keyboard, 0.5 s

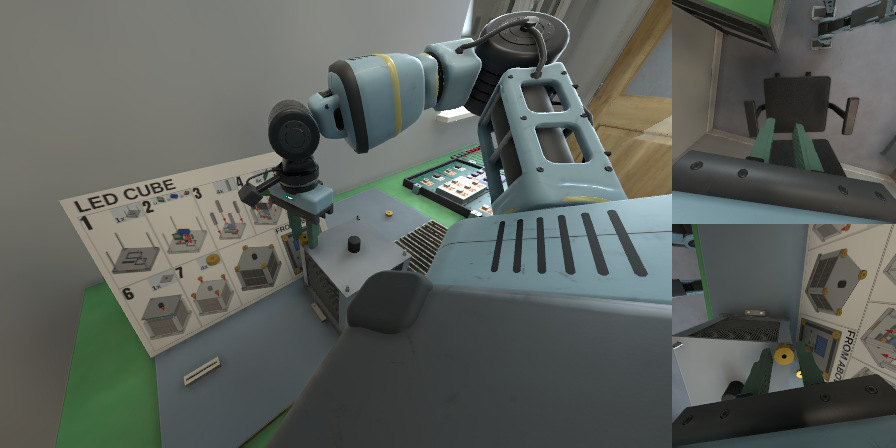R -62 301 338, 0 100 1, -79 0 61, 33. L -395 193 -276, 0 100 0, 65 0 -76, 26. Base. Head -55 38. Camera 1277, 0 62 79, 100 0 0

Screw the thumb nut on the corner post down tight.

R> q64
